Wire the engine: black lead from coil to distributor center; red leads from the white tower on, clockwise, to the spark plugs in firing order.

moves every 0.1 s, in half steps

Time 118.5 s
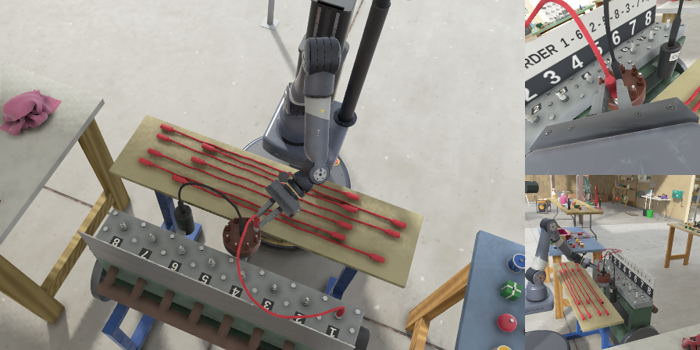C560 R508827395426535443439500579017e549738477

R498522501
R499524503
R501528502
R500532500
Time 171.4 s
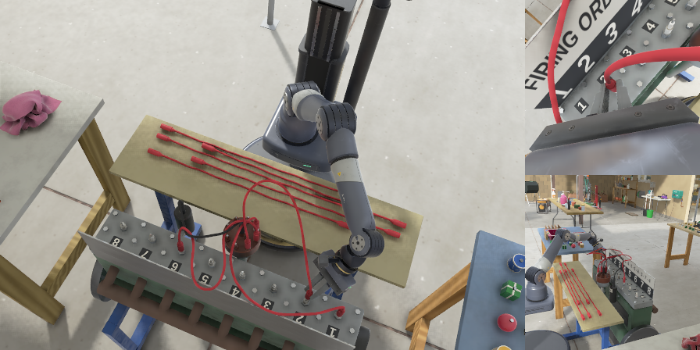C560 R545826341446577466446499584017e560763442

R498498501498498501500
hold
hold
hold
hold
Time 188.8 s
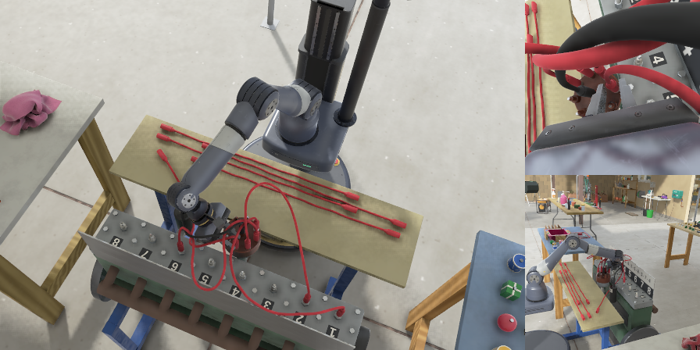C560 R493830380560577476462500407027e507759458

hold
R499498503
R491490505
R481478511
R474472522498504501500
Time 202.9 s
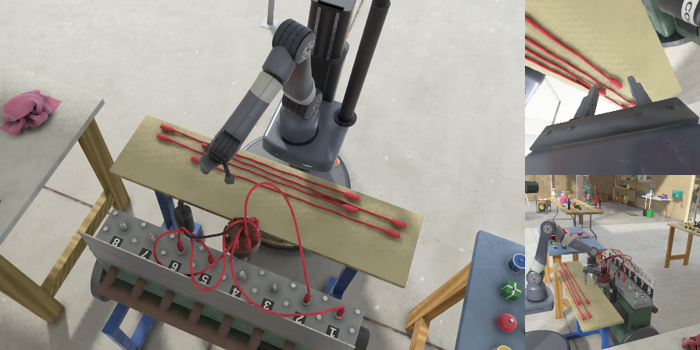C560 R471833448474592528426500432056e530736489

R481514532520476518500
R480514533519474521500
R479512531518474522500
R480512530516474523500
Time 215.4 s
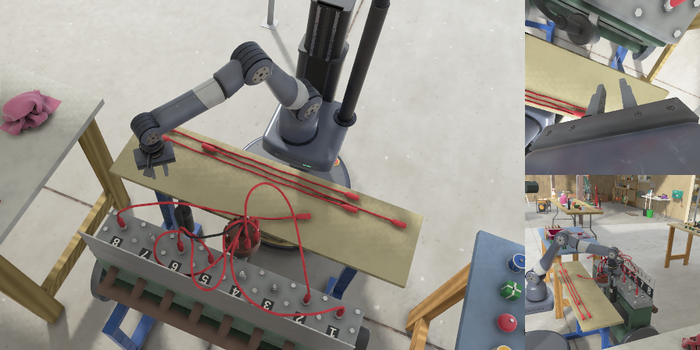C560 R436822433501600498404500471027e504748481

R581492541522520506500
R579490521522528506500
R572488504523532503500
R570488496521532500500
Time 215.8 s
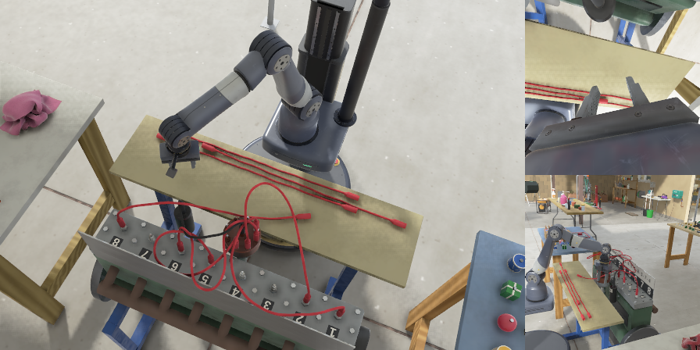C560 R453820439498599515401499490055e516741484

R568490493518532499500
R565490492518532499500
R562490492517534497500
R562494492517534497500
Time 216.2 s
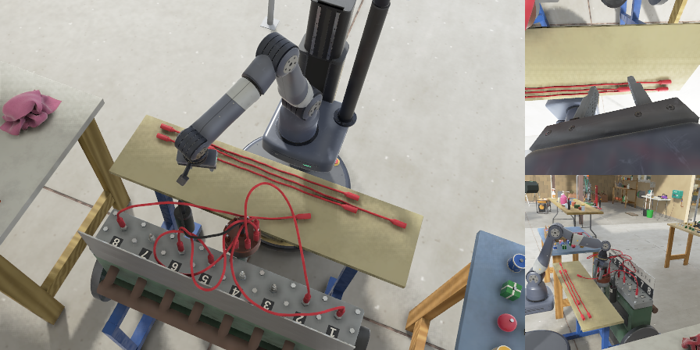C560 R467818437504596528401500514055e520741481

R564496491518534494500
R566498490517534493500
R564500491515534494500
R562502492514534492500
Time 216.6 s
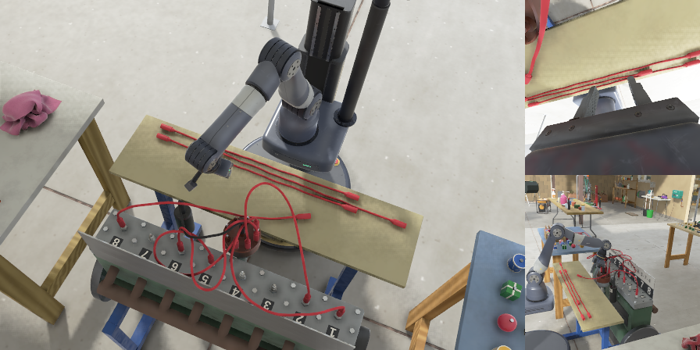C560 R481818435516591537408500539055e521742477

R565504492513534490500
R567508491513534490500
R568510493510534489500
R568512493508536491500
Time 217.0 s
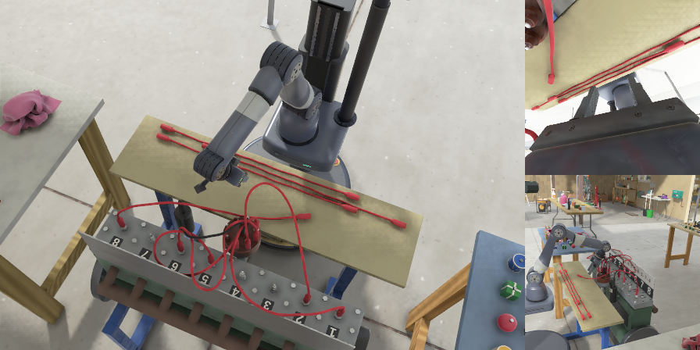C560 R495820433532586540421501561055e522742475

R569516492507536489500
R569518492507536489500
R572520493505536488500
R571522491503536489500
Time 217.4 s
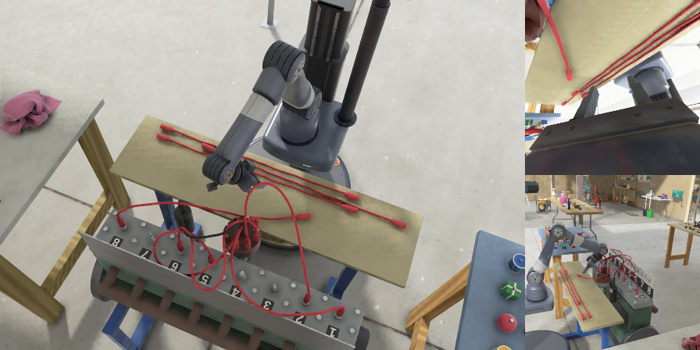C560 R509823431547581535438502578055e524741476

R570524489502536487500
R569524488501534486500
R570524485499534487500
R570526480498536485500
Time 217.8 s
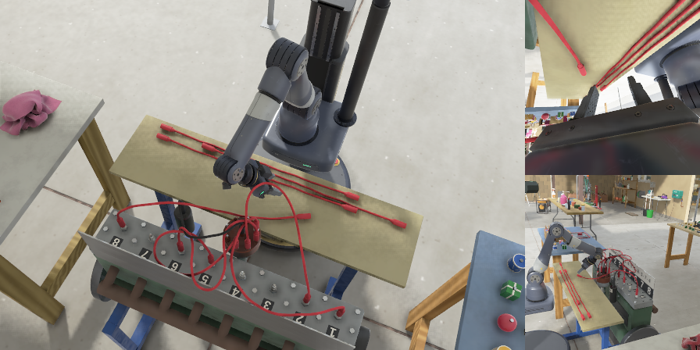C560 R524829428562576522461506592055e526740477

R568528474495536484500
R565530469494534485500
R559530463494530485500
R552528458493528488500
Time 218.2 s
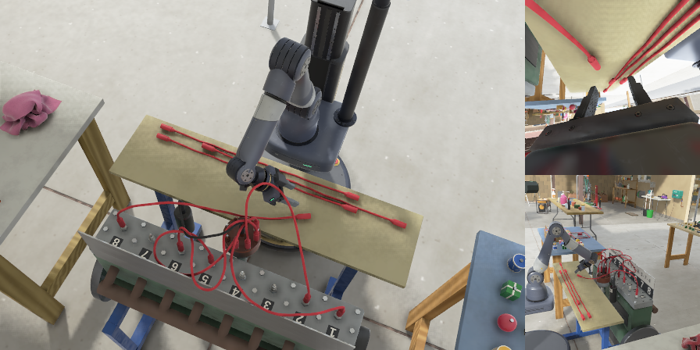C560 R541836421574567500489512599055e528740476

R536522463494520490500
R523514475496512493500
R510506489
R503500498
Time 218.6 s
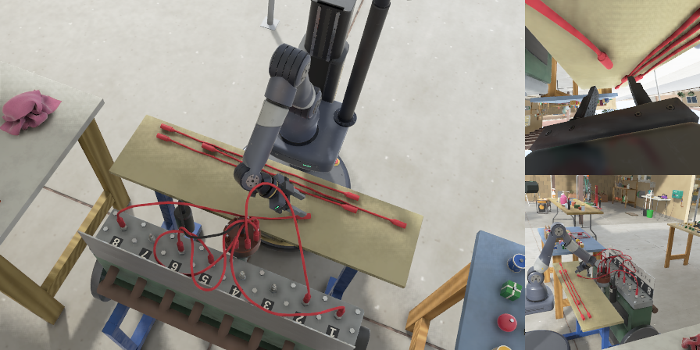C560 R546840415577563490500515599055e528742473

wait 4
R498500501
hold
hold
R499500503
hold
hold
R500502500502496499475
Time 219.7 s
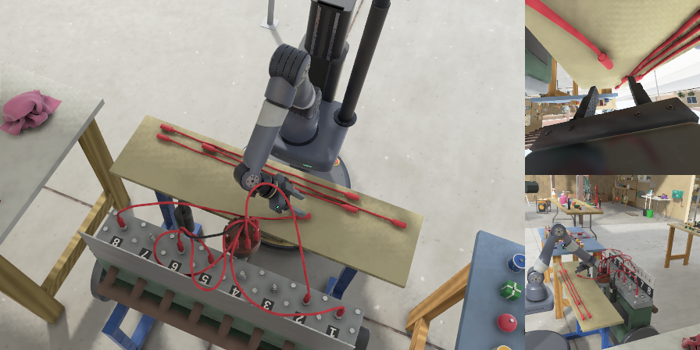C560 R546840415577563490500515599055e528742473

R501508497504492500500
R500526493508488502500
R501542490508486502500
R502546492505492501500
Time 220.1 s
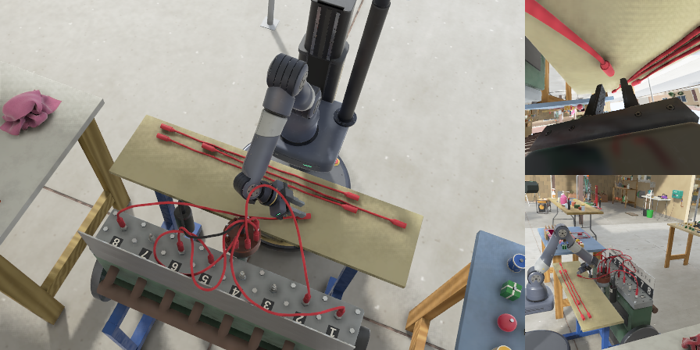C560 R546845414577564500492510599030e526746466

R502540496503498501500
R499528498
R499516498
R500508500
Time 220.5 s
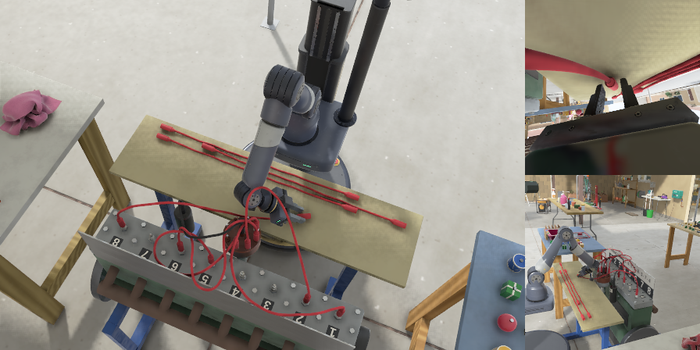C560 R547852413577564501491509599030e524749461

hold
hold
R499498503500500500470
hold
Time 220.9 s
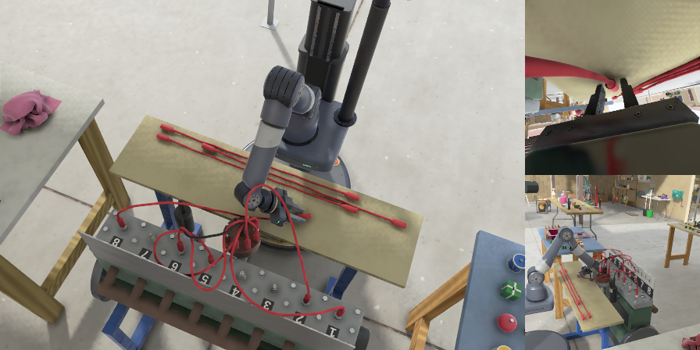C560 R547852413576564501491509599029e524750461

hold
hold
hold
hold
R500496500
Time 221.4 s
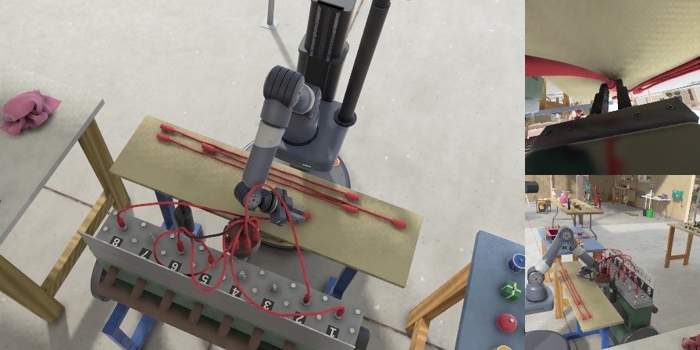C560 R547852413576564501491509599017e524750461

R500484500
R498468501501498502500
R495454503501492509500
R489450504500486516500
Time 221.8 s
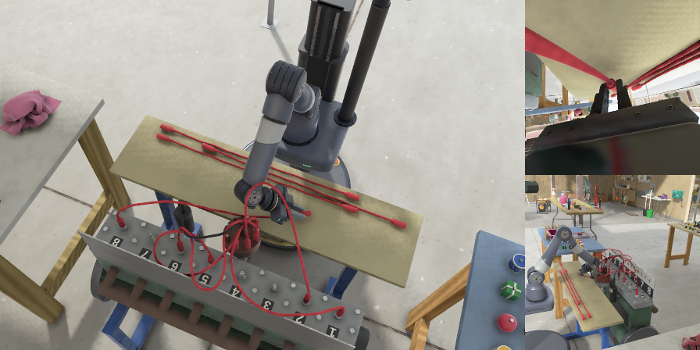C560 R546848413575566502490508599017e526747464

R481454504500482523500
R474462503499478526500
R469466502497476527500
R465468500496474528500
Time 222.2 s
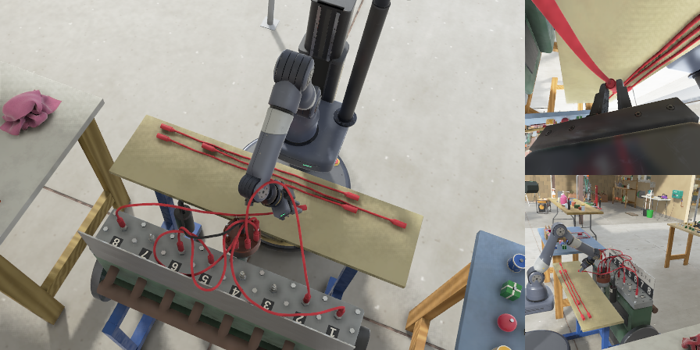C560 R542839413562578512474506596017e531743470

R460468498494474529500
R460468498493474527500
R459466496490474527500
R459466496489474525500
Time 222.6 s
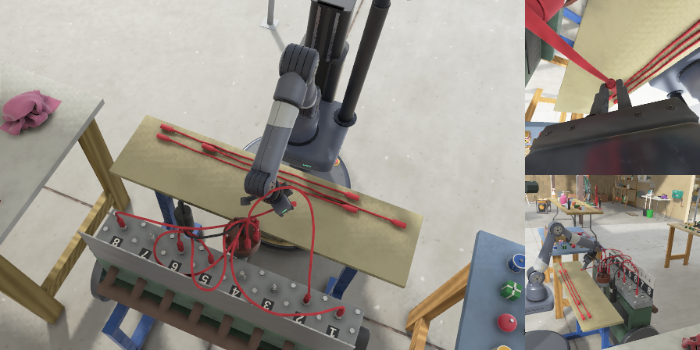C560 R532831412539591518453503588017e534740474

R456466496488474523500
R458468495486472524500
R458468495485472522500
R459470494484472521500
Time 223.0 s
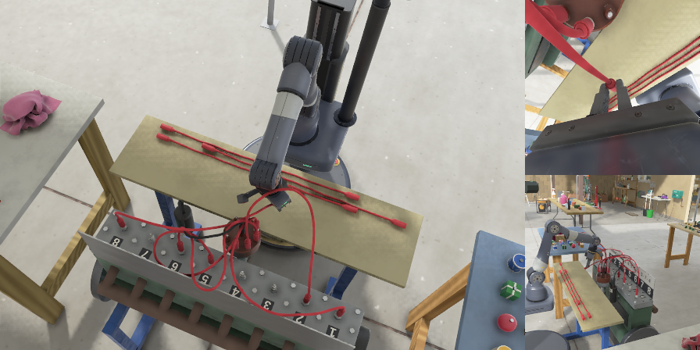C560 R523824411519597514436502576017e536738478

R457474493483472519500
R457480493482474520500
R456486491481472518500
R457490490480472517500
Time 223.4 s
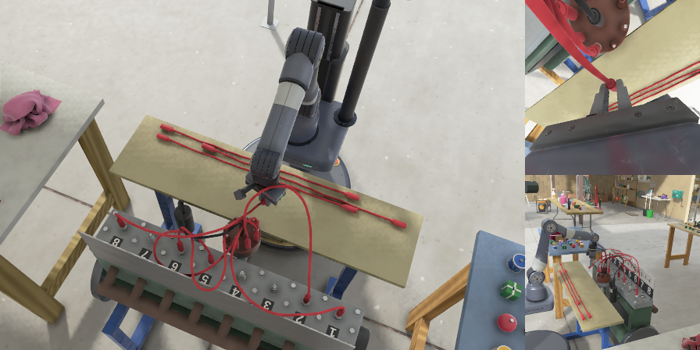C560 R514819409503600503421501561017e538736484

R457496490479474515500
R457498490478472513500
R458498487478472513500
R460498486477472511500
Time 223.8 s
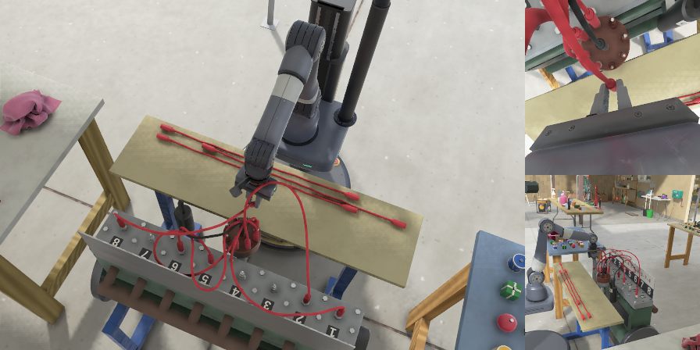C560 R504819406494599486410500543017e538735489

R461498485476472510500
R462500483476474510500
R464498482475474508500
R467498482475472505500
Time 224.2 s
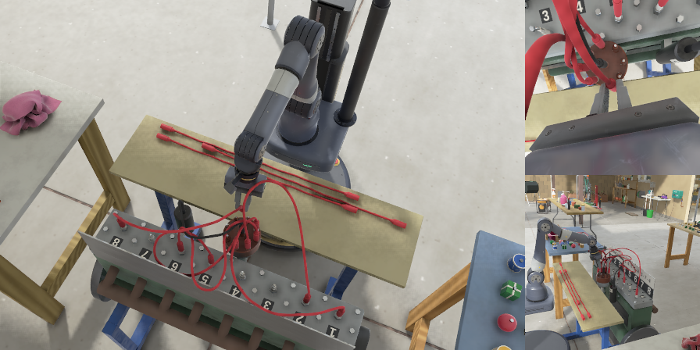C560 R496819402492594467403500524017e537734492

R465498479473472504500
R467502475474472503500
R472504472474472503500
R476506470473472502500
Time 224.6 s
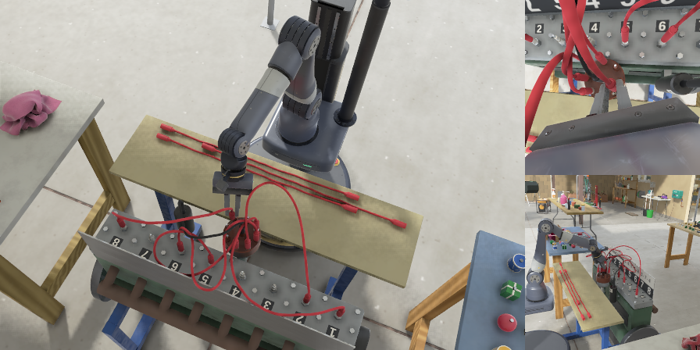C560 R490819397499586448400500502017e534735491

R481508467476476498500
R485510462478478499500
R493508465486486499500
R499506470
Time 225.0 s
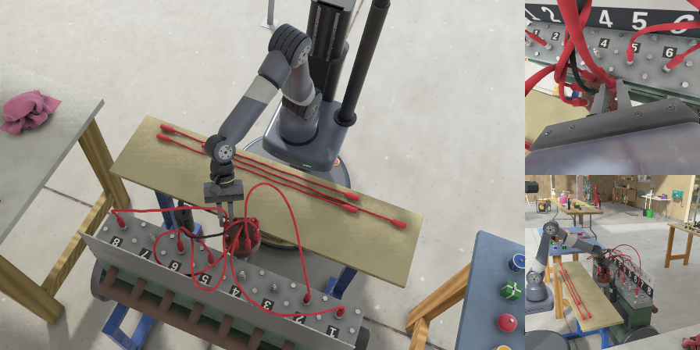C560 R486821389508577437401500487017e527737485

R502502483498498501500
hold
R501498502
hold
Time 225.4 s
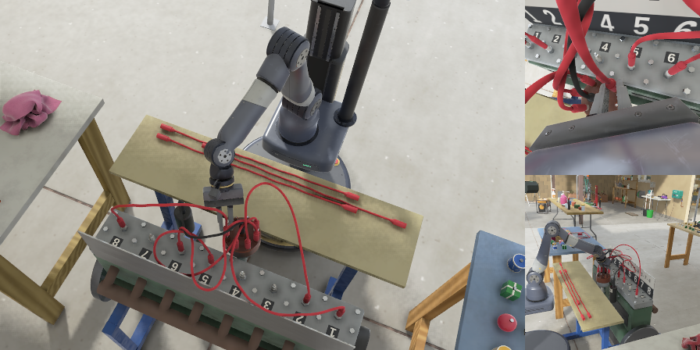C560 R486822387509576436401500486017e527738484

hold
hold
hold
hold
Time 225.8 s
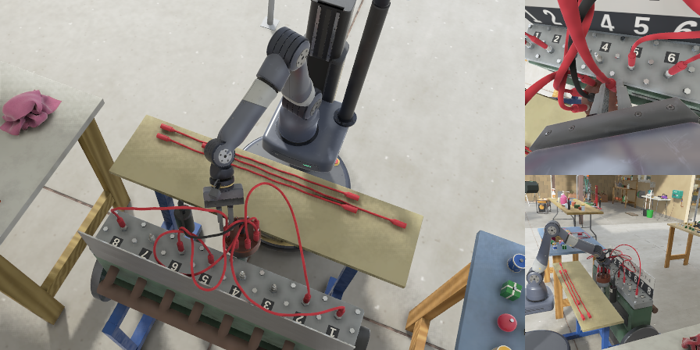C560 R487822387509576436401500486017e527738484

hold
R501500502
R501506502
R500512500
R498518501
R498522501
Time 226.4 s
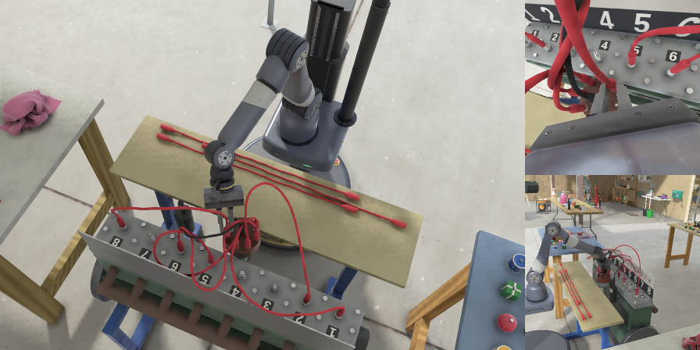C560 R487824387509577436401500486017e526738483

R500522500
R501522502
R501522502
R499530503
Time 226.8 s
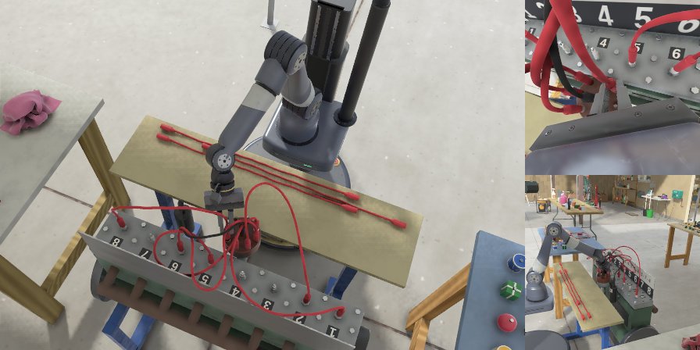C560 R487828387509576435401500486017e525739481

R499530503
R499536503
R499534503504500500500
R499528503
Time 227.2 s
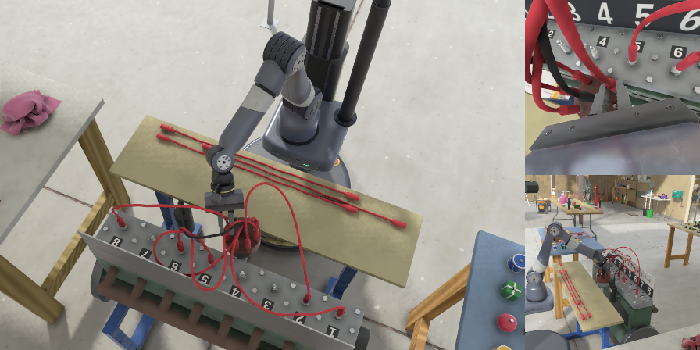C560 R487830386509575434401500486017e524740481

R499516503
R499506503
R499500503
R499496503
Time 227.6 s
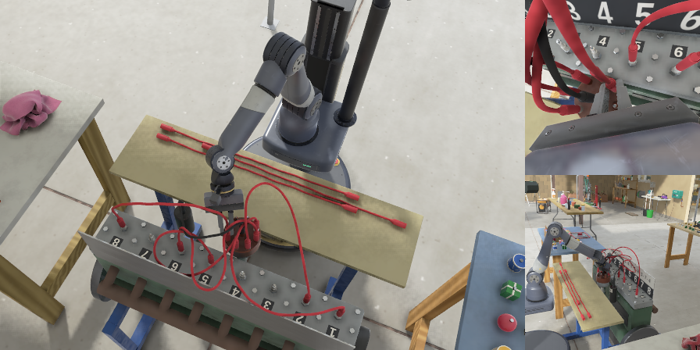C560 R487830386509575435401500486016e524740481

hold
hold
hold
R499498503500500500510
hold
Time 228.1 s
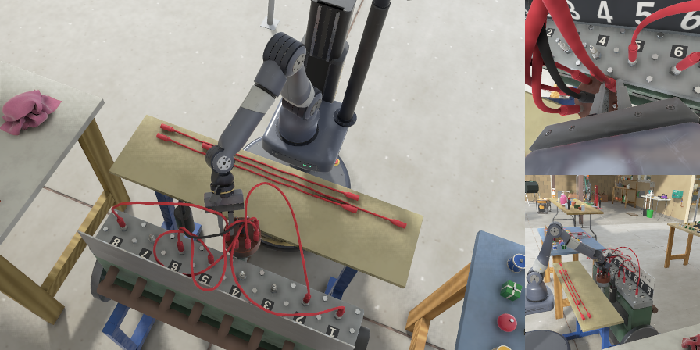C560 R487830386509576436401500486016e524740481

hold
hold
R499498503
R499488510
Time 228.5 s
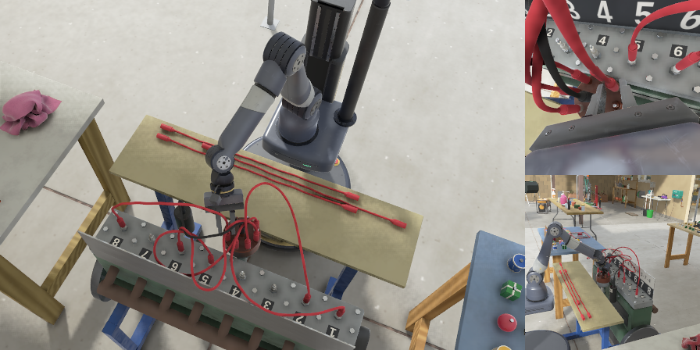C560 R487830387509576436401500486026e524740481

R498478520
R503464533504504500500
R510456541510510501500
R517460537517518502500
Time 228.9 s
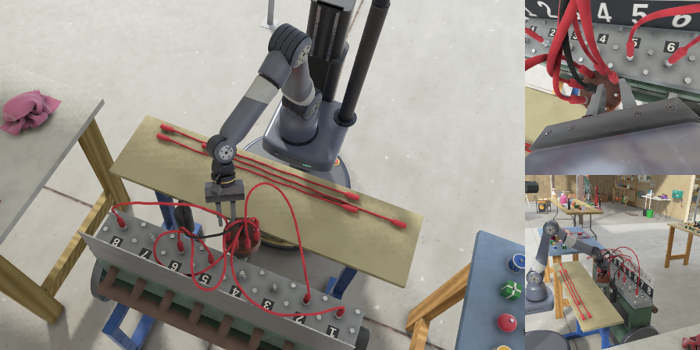C560 R487824392508577437401500489026e529736488

R518474531523524500500
R516484528526526501500
R514490529528528500500
R513496530526528497500
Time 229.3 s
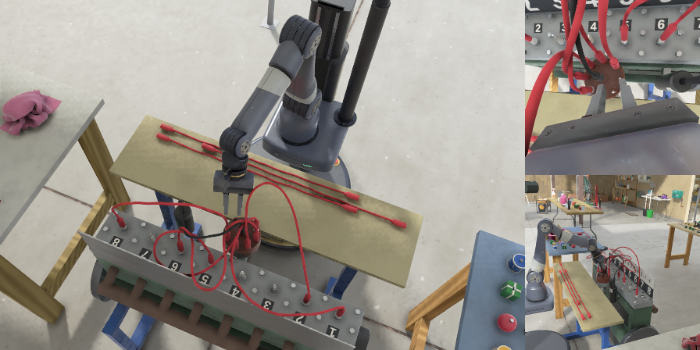C560 R491819399496589454400500509026e535734492

R512500532525528495500
R518500550525526495500
R527500570522524494529
R537504587519524493500
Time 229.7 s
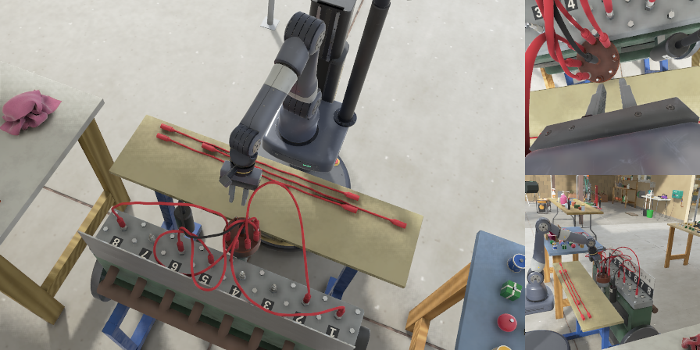C560 R495819410492595471404500529026e539733496

R549506592518524494500
R555508579518526492500
R557512557520530491500
R559514537521532488500
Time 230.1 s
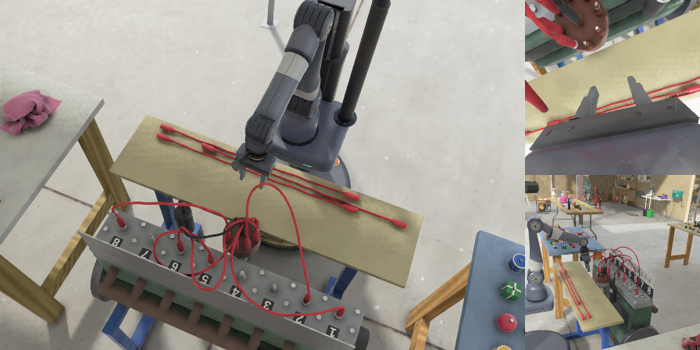C560 R506821427493599486412500547055e544732505

R557512522520532486500
R556512513518532487500
R555514507517532485500
R555514503516532484500
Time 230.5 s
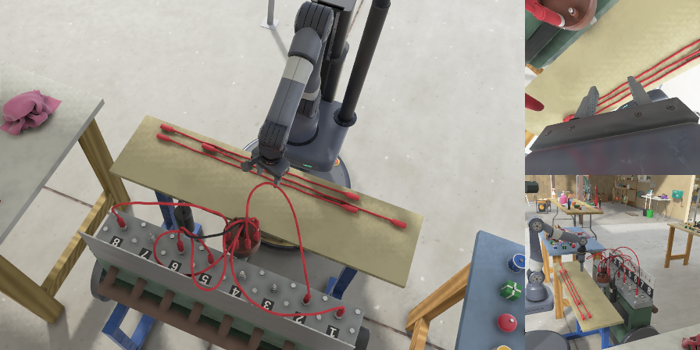C560 R518823430500600501426500567055e544732503

R555512498516532484500
R556510497513530483500
R556510497512532481500
R555510496512532481500
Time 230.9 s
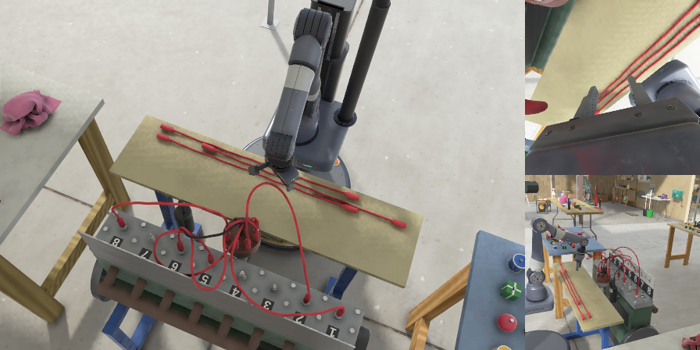C560 R531826430514599510444500583055e543733497

R554508494511532480500
R554506494509532479500
R554502494507532480500
R554500494507532480500
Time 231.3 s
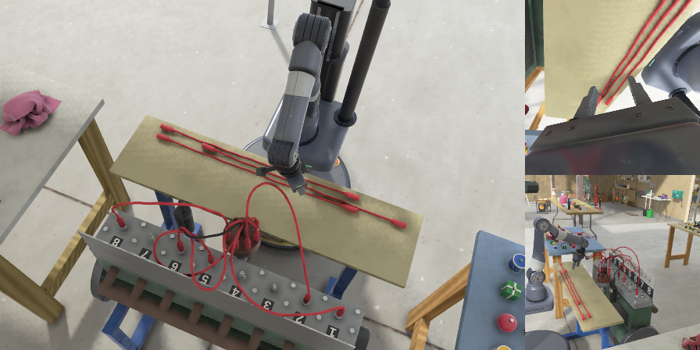C560 R543827428531594511465500594055e543733494

R554500494506532478500
R556502493504532479500
R558506492503532477500
R558512492501532478500
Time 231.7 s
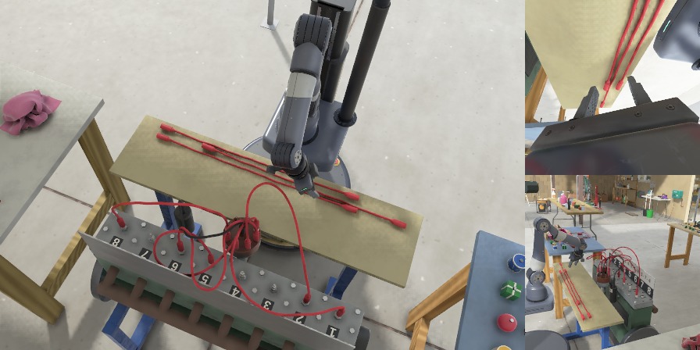C560 R555828426548588505489500599055e543733494

R557518490501532478500
R558522492499532478500
R562524492497532479500
R564524491495532480500
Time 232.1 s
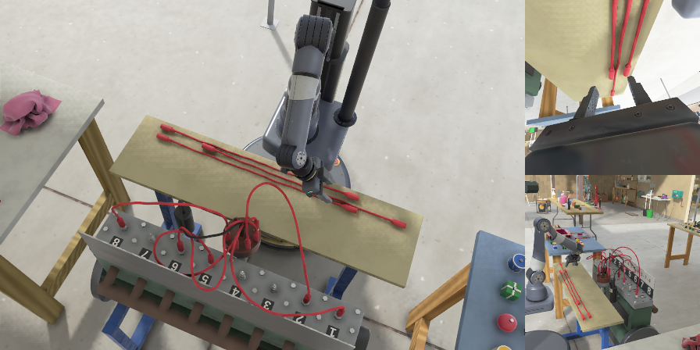C560 R568833424561579492513500599055e544733493

R564524491494532478500
R558522492495528480500
R552520493494526482500
R536514495495520487500
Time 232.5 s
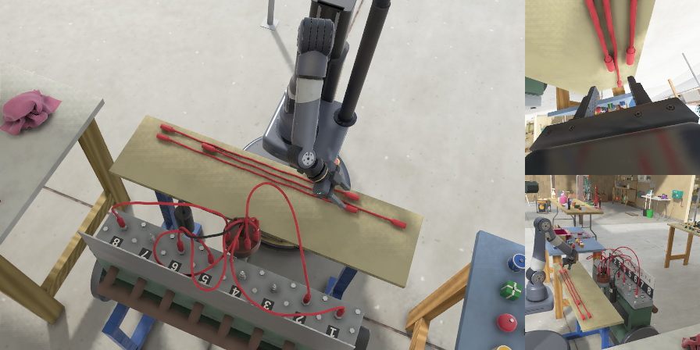C560 R581838422568569475534500594055e545734491

R522510499496512493500
R512504500
R503500501499502498500
hold
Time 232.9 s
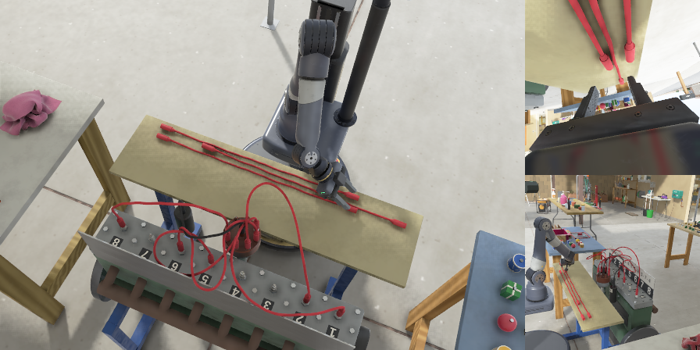C560 R585839422569566470540500592055e546734490

hold
R501508497499498498474
R502518496
R503528494498498497500
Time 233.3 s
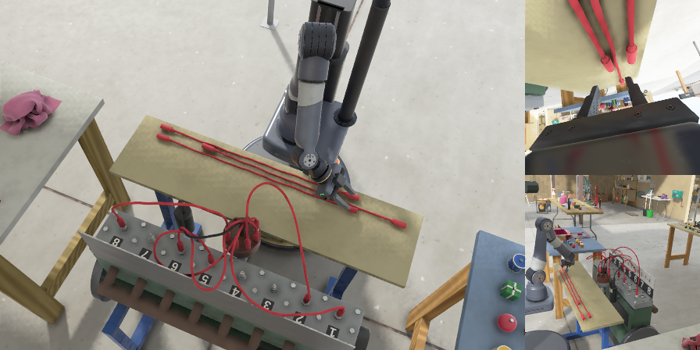C560 R585841421570565470539500592048e546735487

R503536494
R501536495
R500528500
R499518503
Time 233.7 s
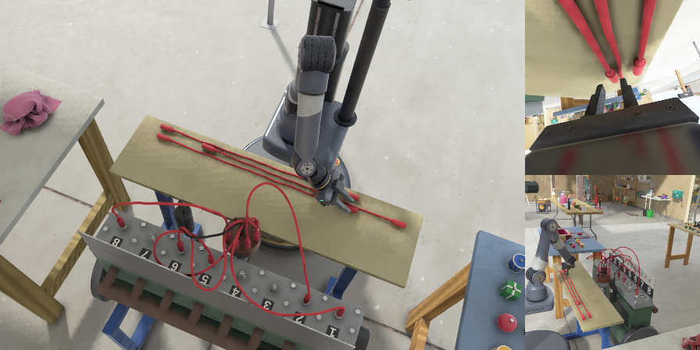C560 R586849420571564470539500592029e545737478

R498512501
R497506495
R496502489
R494498485
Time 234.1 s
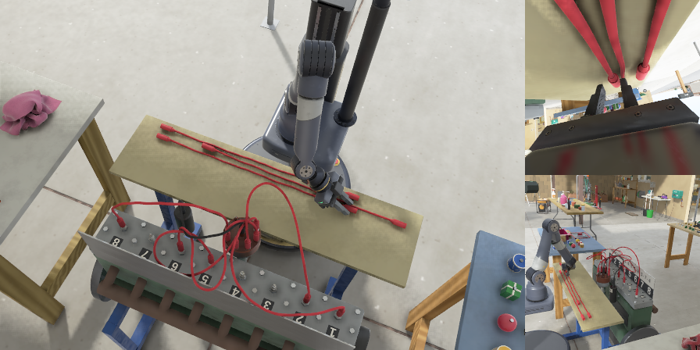C560 R585850419571564470539500592030e545738476

R493498488
R495502491
R498506497
R498510501500500500500
